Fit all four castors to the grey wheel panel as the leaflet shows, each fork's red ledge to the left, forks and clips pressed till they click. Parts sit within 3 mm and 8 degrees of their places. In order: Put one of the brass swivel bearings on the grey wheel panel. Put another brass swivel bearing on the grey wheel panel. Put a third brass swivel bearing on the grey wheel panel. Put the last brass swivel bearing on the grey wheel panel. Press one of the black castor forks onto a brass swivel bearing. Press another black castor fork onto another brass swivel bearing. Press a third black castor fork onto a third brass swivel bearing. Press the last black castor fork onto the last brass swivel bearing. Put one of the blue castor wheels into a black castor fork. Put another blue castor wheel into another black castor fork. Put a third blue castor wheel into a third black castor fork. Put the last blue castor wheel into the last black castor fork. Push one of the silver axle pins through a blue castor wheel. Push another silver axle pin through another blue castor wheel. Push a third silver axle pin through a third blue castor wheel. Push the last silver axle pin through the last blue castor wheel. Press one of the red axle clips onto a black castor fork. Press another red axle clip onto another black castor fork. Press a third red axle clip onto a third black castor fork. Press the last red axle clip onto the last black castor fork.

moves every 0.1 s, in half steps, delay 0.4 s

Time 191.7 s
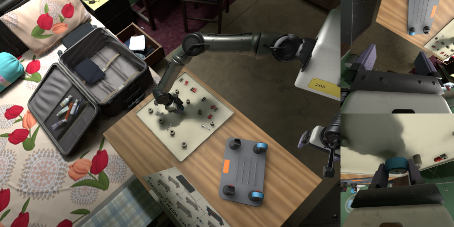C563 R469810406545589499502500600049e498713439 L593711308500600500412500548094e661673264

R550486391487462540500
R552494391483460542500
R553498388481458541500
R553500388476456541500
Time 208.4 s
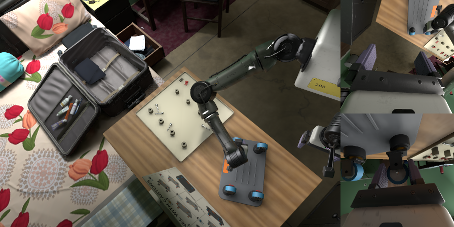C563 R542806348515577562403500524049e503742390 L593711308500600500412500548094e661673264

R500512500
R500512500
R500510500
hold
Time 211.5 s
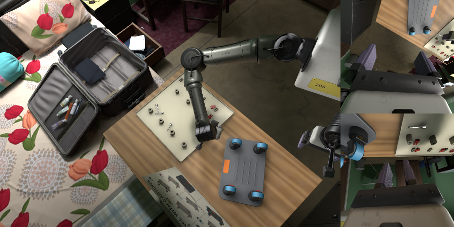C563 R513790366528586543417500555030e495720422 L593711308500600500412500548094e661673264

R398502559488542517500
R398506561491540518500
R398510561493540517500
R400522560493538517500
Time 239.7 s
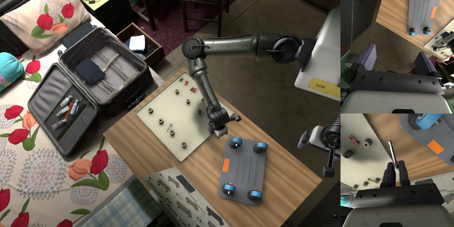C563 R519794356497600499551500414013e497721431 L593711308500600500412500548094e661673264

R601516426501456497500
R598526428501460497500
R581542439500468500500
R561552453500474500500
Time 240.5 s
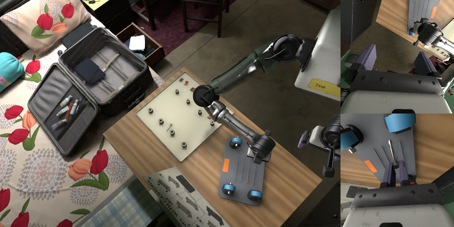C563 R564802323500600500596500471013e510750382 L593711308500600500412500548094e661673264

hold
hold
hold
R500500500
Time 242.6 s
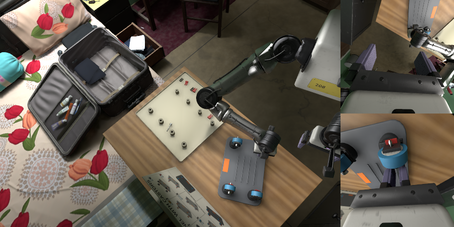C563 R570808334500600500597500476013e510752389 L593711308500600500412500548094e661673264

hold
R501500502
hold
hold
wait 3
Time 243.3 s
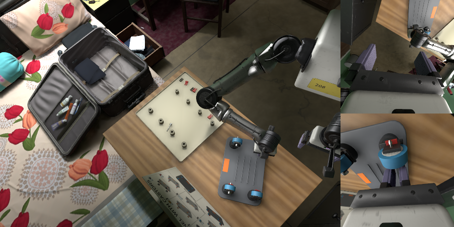C563 R570808334500600500597500476013e510752389 L593711308500600500412500548094e661673264

hold
hold
R500500500500500500513
hold
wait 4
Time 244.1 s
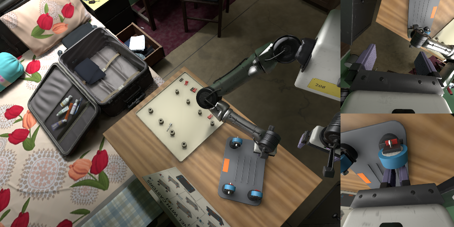C563 R570808334500600500597500476013e510752389 L593711308500600500412500548094e661673264

R501498502
R501486502
R496470505500504500505
R477450512500516500500
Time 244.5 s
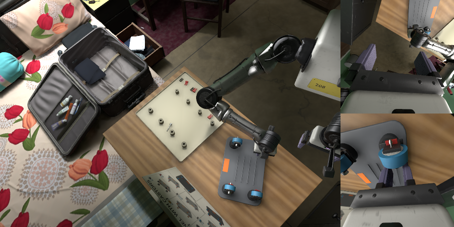C563 R570808334500600500597500476026e510752389 L593711308500600500412500548094e661673264

R454440524500532500500
R422450537500550500500
R405468546498562501500
R401482548498568501500
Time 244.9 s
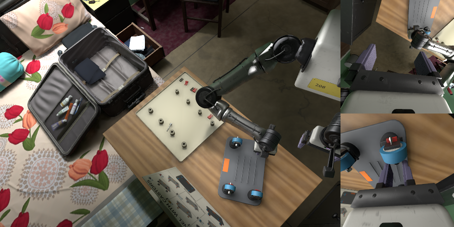C563 R568802335500600500596500471026e508750390 L593711308500600500412500548094e661673264

R408490544498568501500
R414494539499568503500e484446575
R419498539501568502500
R421500538501568502500
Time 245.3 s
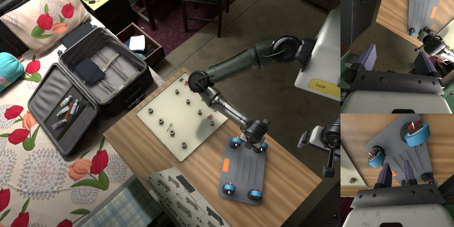C563 R550794344500600499574500433031e500739409 L593711309500600500412500548094e661673264

R422500537499568503500
R426500535499568503500
R428500534499566503500
R429500536501566502500
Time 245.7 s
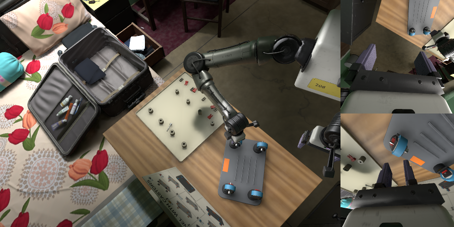C563 R531793353498600500531500405031e498728424 L593711308500600500412500548094e661673264

R429500536501568502500
R430500534501568502500
R430500534501568502500
R430500535501568502500
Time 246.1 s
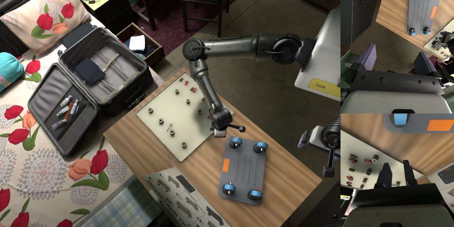C563 R517793359496600500487500401031e498721432 L593711308500600500412500548094e661673264

R429500536501568502500
R428500534501568502500
R426500535503566501500
R425502538503566501500
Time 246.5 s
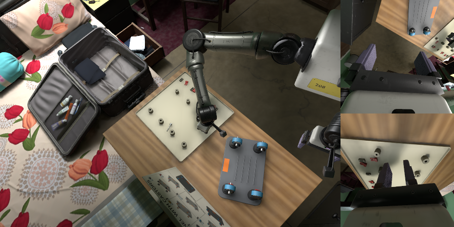C563 R502793367496600503439500420031e499714439 L593711308500600500412500548094e661673264

R423508539503568501500
R422514540503568501500
R419520539503566501500
R415536541503566501500
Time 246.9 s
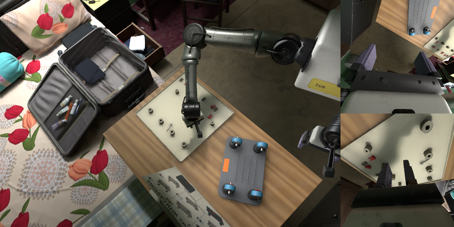C563 R484794376498600506406501466031e499708443 L593711308500600500412500548094e661673264

R422546537501562502500
R452538524501542502500
R480526510501520502500
R492520502501508502500
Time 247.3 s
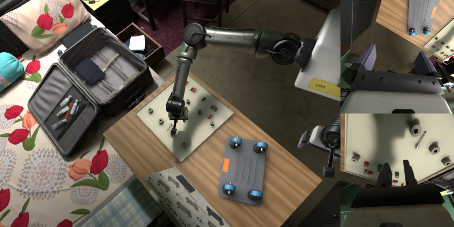C563 R466798384502600508401501517031e499711442 L593711308500600500412500548094e661673264

R492520502500506500500e503526496
R492518497500508500500e510544502
R495518498500508500500e521564510
R493518508500510500500e524564512
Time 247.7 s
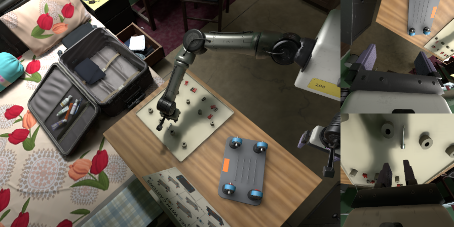C563 R459805388503600508408500538031e499716439 L593711308500600500412500548094e661673264

R490520512503512501500e522554507
R490518507501510502500e519550502
R494522501500510500500e521552496
R496528502500510500500e521550492
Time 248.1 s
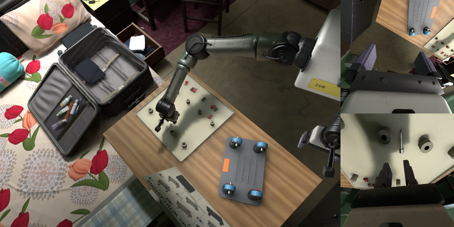C563 R457809388505600508410501544031e502727441 L593711308500600500412500548094e661673264

R498520501500508500500e512532494
Re504512498
hold
hold
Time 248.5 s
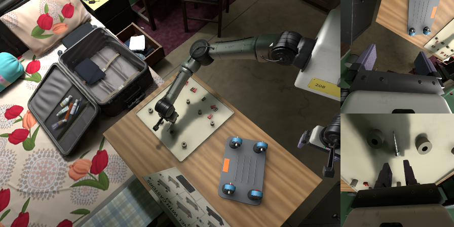C563 R456813389505600508414500550031e506736441 L593711308500600500412500548094e661673264

hold
R500504500500498500500
R498508501
R497516504501494502500
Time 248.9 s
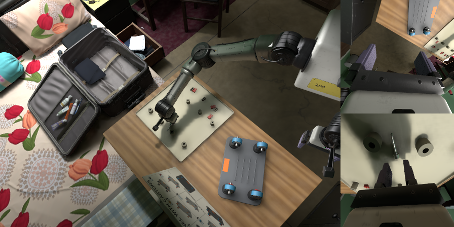C563 R456815389505600508415500553031e507740440 L593711308500600500412500548094e661673264

R497524504501492502500
R499526503500494500500
R500526500
R500520500
R500512500
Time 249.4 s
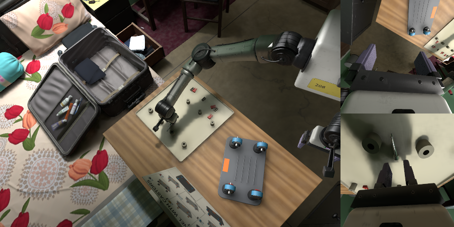C563 R455817390505600508414500551031e507741439 L593711308500600500412500548094e661673264

hold
hold
R499500498500500500470
hold
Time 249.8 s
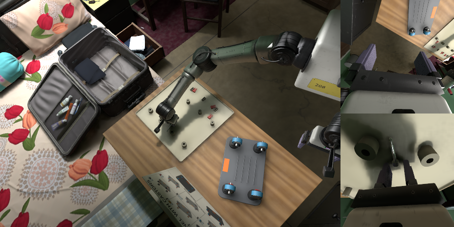C563 R455822390505600508412500548031e509744437 L593711308500600500412500548094e661673264

hold
hold
hold
hold
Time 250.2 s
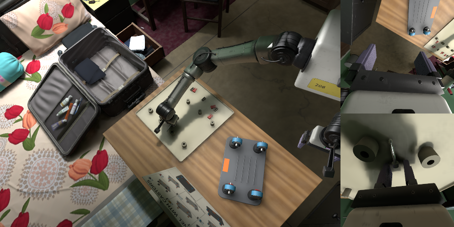C563 R455823390505600508412500548031e509745437 L593711308500600500412500548094e661673264

hold
hold
hold
hold
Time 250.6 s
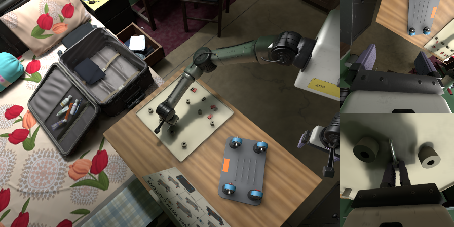C563 R455823390505600508412500548013e509745437 L593711308500600500412500548094e661673264

R500486500
R502470499500496500500
R503444496500488500500
R510424488500476500500
R525412465500464500500
R541412443499454498500
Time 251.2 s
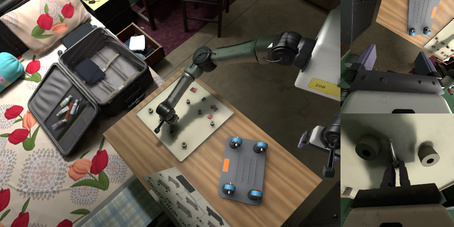C563 R455820390504600508412500547013e508743438 L593711308500600500412500548094e661673264

R558430424499444498500
R567450412497438499500
R572472407497436499500
R569484406497434499500
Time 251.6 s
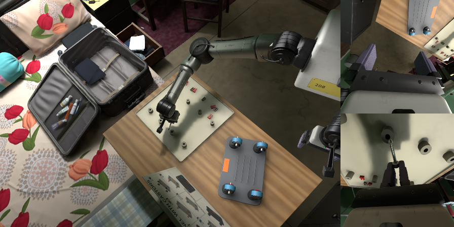C563 R460802383502600509403499524013e505732442 L593711308500600500412500548094e661673264

R566492408497434499500
R564496414499434498500
R563500416499434498500
R561500417496434497500
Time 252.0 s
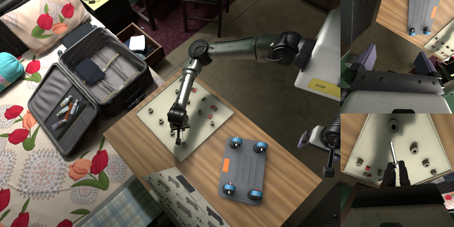C563 R473795366498600508402499482013e504733439 L593711308500600500412500548094e661673264

R559500418496434497500
R560500420499434498500
R561500422499434498500e504520433
R559500423499434498500
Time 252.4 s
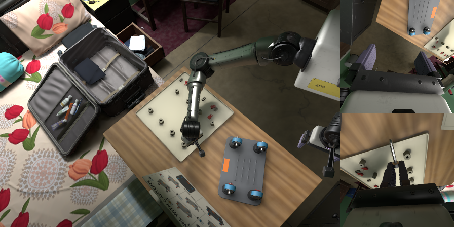C563 R489794345496600504427500432013e505744424 L593711308500600500412500548094e661673264

R557500422499434498500
R558502421499436498500
R560500420499436498500
R561500422499434498500
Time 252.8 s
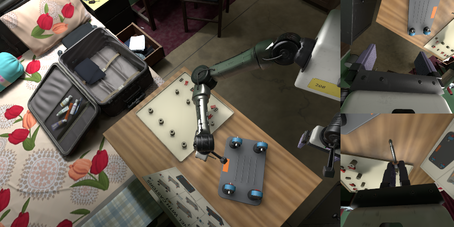C563 R501794330496600502463500407013e505749413 L593711308500600500412500548094e661673264

R562500419501434497500
R563500416501434497500
R566500413499434498500
R569500411499434498500
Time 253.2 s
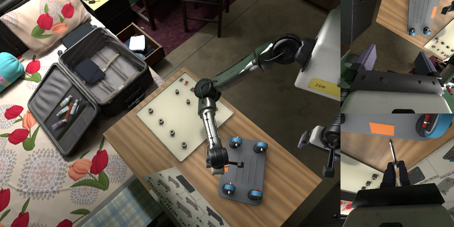C563 R515794311497600499518500402013e509753392 L593711308500600500412500548094e661673264

R572504407502434499500
R574508404502436499500e547484398
R574518404499442498500e553482401
R570528408499446498500
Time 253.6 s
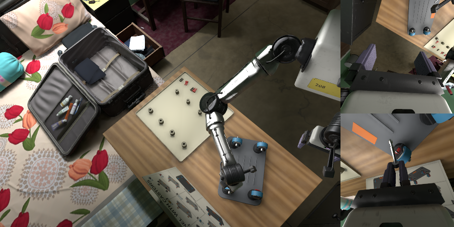C563 R528794295498600499558500418013e514753378 L593711308500600500412500548094e661673264

R559544425500456500500
R543552447500468500500
R521548471500480500500
R506536490500490500500
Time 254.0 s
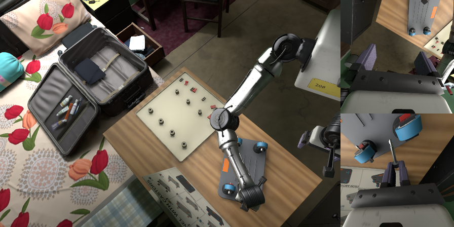C563 R544797274500600500588500453013e524750357 L593711308500600500412500548094e661673264

R500518500
R498506501
hold
hold
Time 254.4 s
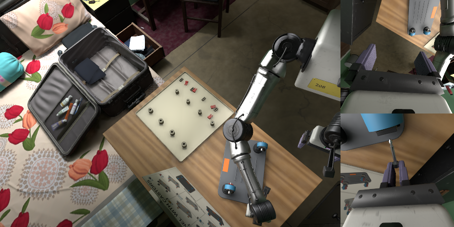C563 R552808264500600500597500474013e538750344 L593711308500600500412500548094e661673264

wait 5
R504498507498498501500
R505498515498496501500
R506500526
R510500533
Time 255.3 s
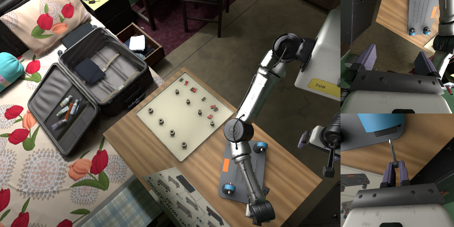C563 R552808264500600500596500474013e538751344 L593711308500600500412500548094e661673264

R510502537
R509502536
R507502532
R507502528
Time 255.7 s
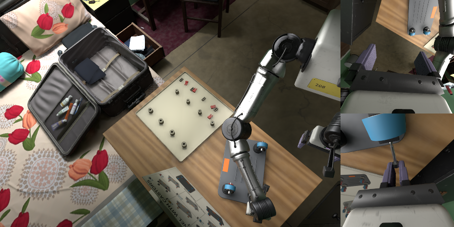C563 R553808268499600499597500475013e534753348 L593711308500600500412500548094e661673264

R505502518
R502502508
hold
hold
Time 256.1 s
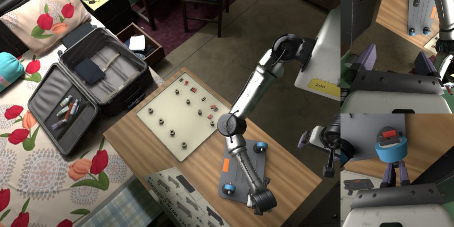C563 R555808274499600499597500475013e532755353 L593711308500600500412500548094e661673264

hold
hold
hold
R501502502500500500512
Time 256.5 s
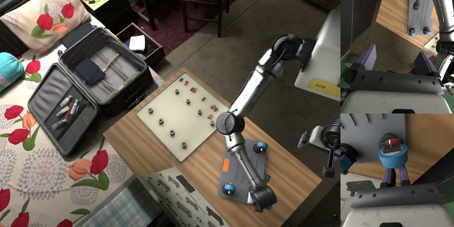C563 R555808277500600499597500475013e530756355 L593711308500600500412500548094e661673264

hold
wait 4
R503496501
R501490502
R501476502
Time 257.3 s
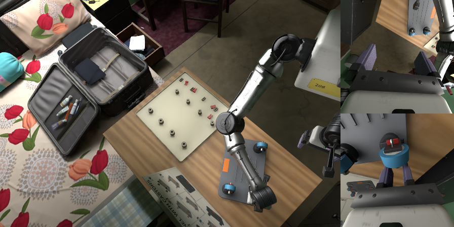C563 R555808277499600499597500475024e530756355 L593711308500600500412500548094e661673264

R501462502
R500460500
R500470500
R500484500
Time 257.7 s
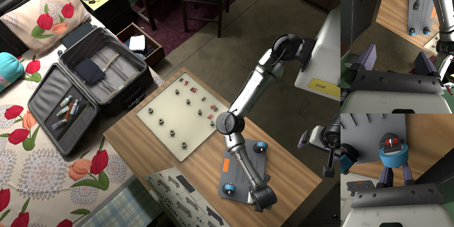C563 R555807277500600499597500475025e530755355 L593711308500600500412500548094e661673264

hold
hold
hold
R500496500e496490497 L500496500
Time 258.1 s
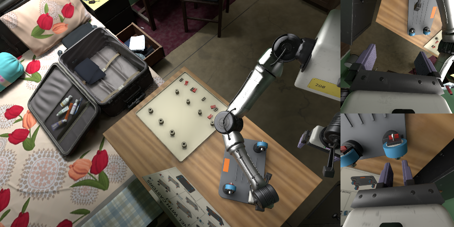C563 R555800277500600499597500475025e528753355 L593711308500600500412500548094e661673264

R500482500e496476497 L500482500e500482500
R499464498e499464498 L500464500e500466500
R499454498e500458500 L500454500e500456500
R500450500e500456500 L500450500e501454502
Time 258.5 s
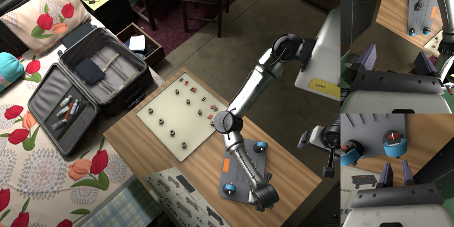C563 R555799277500600499597500475025e528753355 L593711308500600500412500548094e661673264

R501452502e500456500 L500452500e500454500
R500462500e500458500 L500462500e500460500
R500478500e503470501 L500478500e499472498
R500494500 L500494500
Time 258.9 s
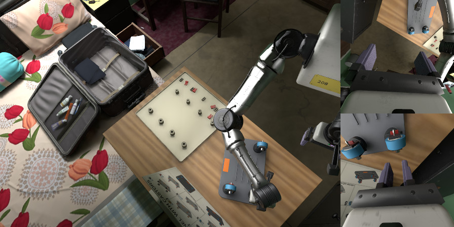C563 R555791277500600499597500475025e528746354 L593703308500600500412500548094e661667264

hold
hold
hold
hold
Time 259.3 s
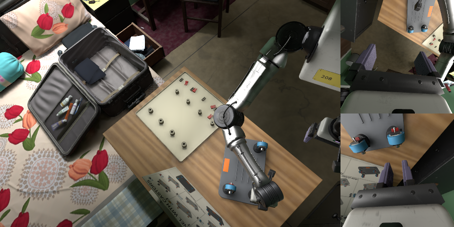C563 R555784277500600499597500475025e528738354 L593696308500600500412500548094e661658264

R496500513500496500500
R490502530500492500509
R481504555500486500500
R474504576500478500500
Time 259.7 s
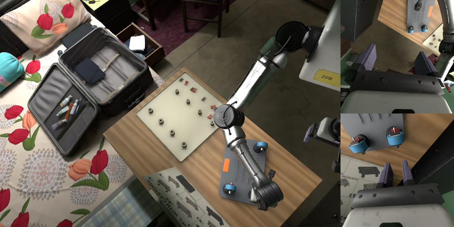C563 R555784277500600499597500475025e528737354 L593696308500600500412500548094e661658264

R465506599502468499500
R462508611502462499500
R461506617500454500500
R460506619500448500500
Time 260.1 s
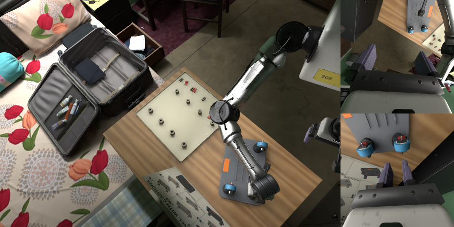C563 R551785288500600499599500486025e521738364 L593696308500600500412500548094e661658264

R460508619502446499500
R459508617502444499500
R459506617500440500500
R460506619500438500500
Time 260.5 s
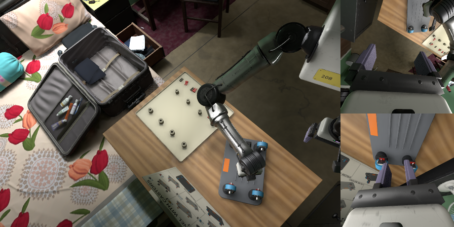C563 R544786309500600499599501514034e511737381 L593696308500600500412500548094e661658264

R459506617502438499500
R459508617502438499500
R461508617500438500500
R461506617500438500500
